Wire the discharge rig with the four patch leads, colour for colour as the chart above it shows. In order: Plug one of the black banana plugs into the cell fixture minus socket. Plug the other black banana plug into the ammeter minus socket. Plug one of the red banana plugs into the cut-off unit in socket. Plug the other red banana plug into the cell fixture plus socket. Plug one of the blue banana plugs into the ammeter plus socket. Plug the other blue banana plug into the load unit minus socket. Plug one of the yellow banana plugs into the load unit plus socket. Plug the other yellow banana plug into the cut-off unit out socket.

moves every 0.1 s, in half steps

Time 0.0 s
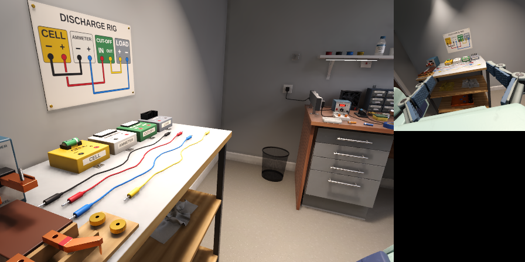C516 R638504390405507531531496595138e688458293

hold
B505498500
B516493500
B530486500
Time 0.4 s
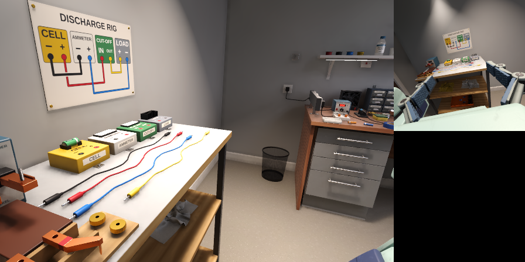C516 R635504393405507531531496595138e686458295

B542480500
B546478500
B544480500
B535484500
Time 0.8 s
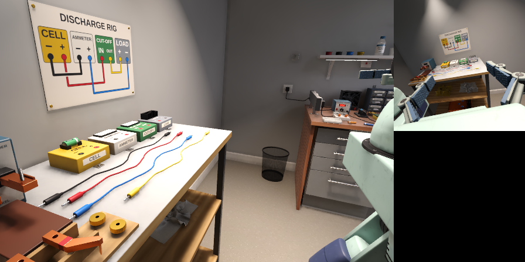C516 R620504407405507531531496595138e671458309

B522490500
hold
hold
R487502498500498500460 B500500500
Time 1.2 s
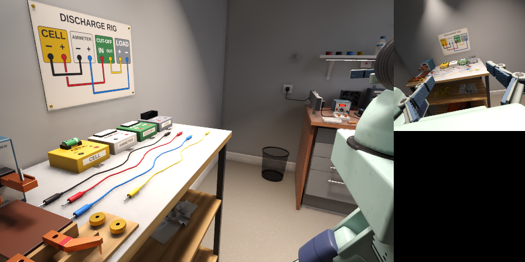C516 R616504411405507531530496595138e667458314

R463504503501496497460
R436508505502492495460
R420510501502488493460
R400514499501484491460
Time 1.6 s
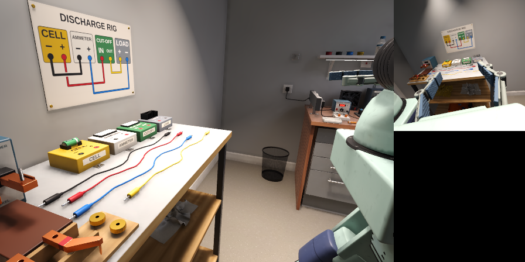C516 R601506411403510523523494597097e667456317

R382516497503482490460
R377516493505480490460
R376518491506478487460
R375518489505478485470
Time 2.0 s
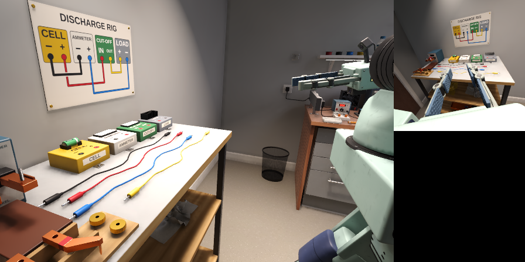C516 R573510410402518508506489599038e669454330

R376516486504476486500e502492590
R377516482504476486500e494494604
R377518482505474485500
R376520480505474485500
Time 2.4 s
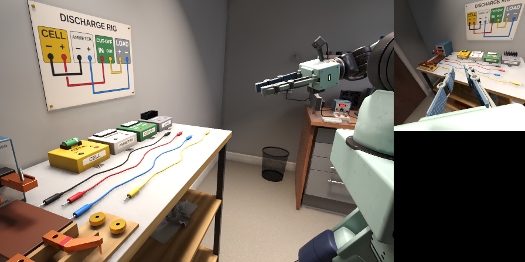C516 R550513406404527492487486598030e667452354

R378520479505474485500
R381518474507474485500
R380518472507472485500
R378520473505472485500
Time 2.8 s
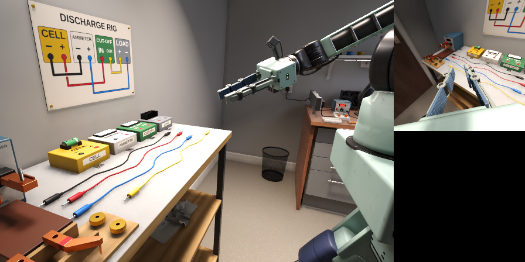C516 R520518399413540471462484591030e653447383

R380522472505472485500
R381522468507470485500
R381524468507470483500
R380526466507472483500
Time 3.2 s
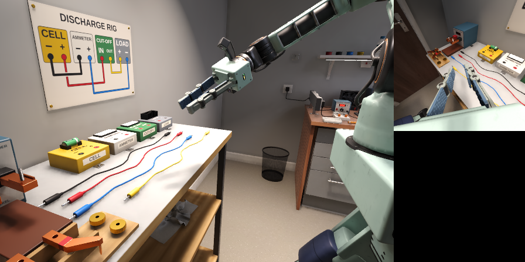C516 R494524392428551454440487579030e622442406

R381526463509472484500
R385526462509470484500
R384528460507470483500
R386532460507472485500
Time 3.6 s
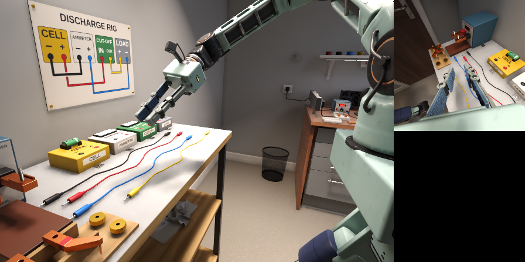C516 R469530383447562441422492562030e585442413

R389536456507472485500
R390540454507472485500
R392546451508474487500e356568483
R398552451507480489500e377580482
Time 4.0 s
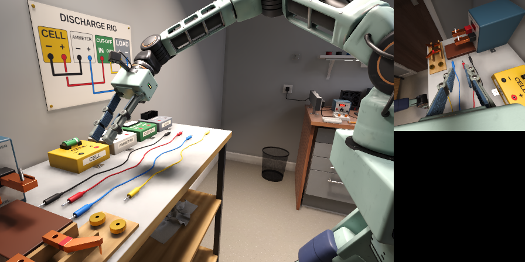C516 R445539373468569435410499543030e551453411

R407558452504490494500e393576474
R423562455502496499500e418562472
R442560461
R464550475
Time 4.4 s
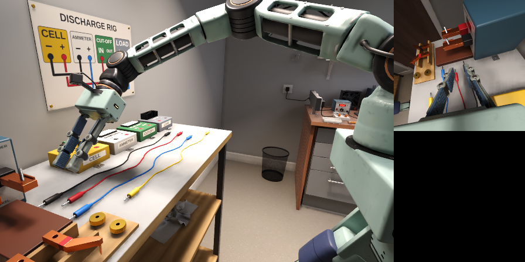C516 R430552363472571435408500539030e531468405

R481538483
R491522493
R497512497
hold
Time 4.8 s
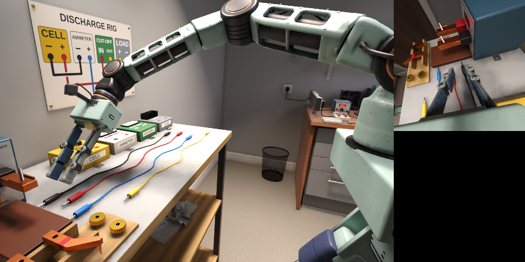C516 R428557361471570435408500540030e528472404

hold
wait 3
R498502501500500500494
R496506501
R494508500499498498500
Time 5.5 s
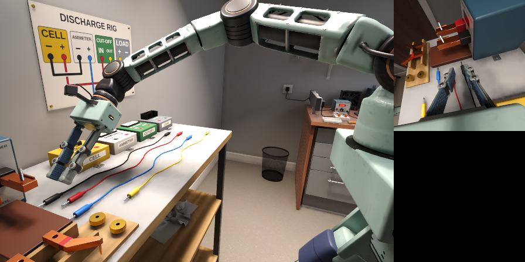C516 R428557362471570435408499540028e528473404

R492508501
R492508501
R492508501
R492508501502498499500
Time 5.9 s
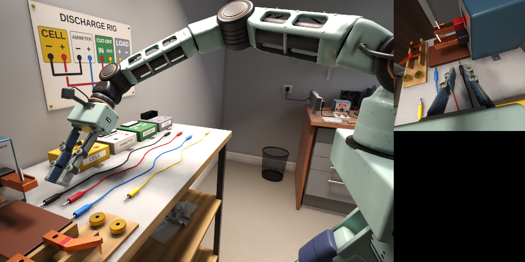C516 R426559362472570435408500539024e526475403

R495510498
R497510497
R499510496
R499510496
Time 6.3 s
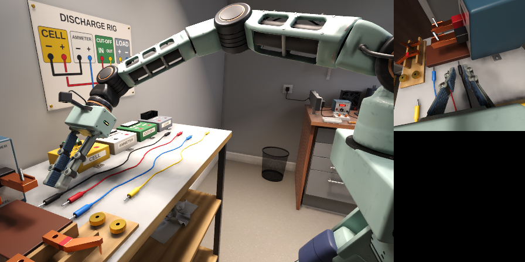C516 R425561361473571435408501539024e524477402

R499510496
R497510497
R496510495
R498510494
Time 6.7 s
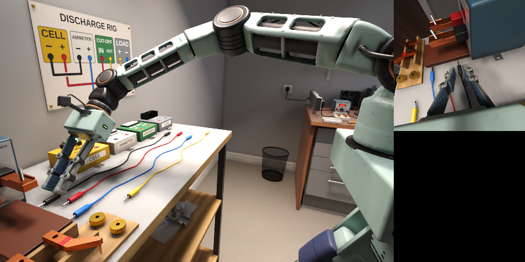C516 R425563360473571435408501539024e524479401

R499510496
R499510496
R499510496
R499510496
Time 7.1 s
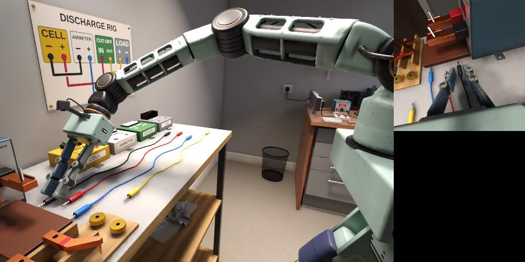C516 R424566359473571435408501539024e523480401

R499510496
R498510494
R500500500
hold
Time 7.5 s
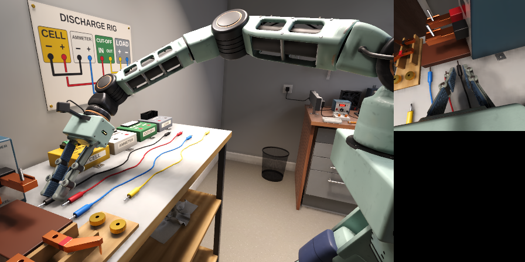C516 R424566359473571435408500539024e523480401

hold
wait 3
R500500500500500500476
hold
hold
